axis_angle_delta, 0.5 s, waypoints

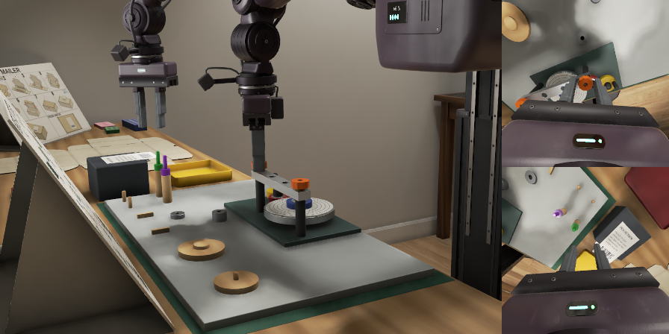R 555 -297 163, 0 0 -100, 71 -70 0, 32. L 436 -31 114, 0 0 -100, -44 -90 0, 34. Base. Camera 862 902 342, -39 -89 -23, -91 41 -3

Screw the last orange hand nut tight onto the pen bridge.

right position: 0.0 0.0 0.0; rotation: -0.97 -0.18 0.17 0.1
left position: 0.1 0.0 0.0; rotation: -0.03 0.01 1.00 5.4; gripper: 1.6
base: 0.0 0.0 0.0
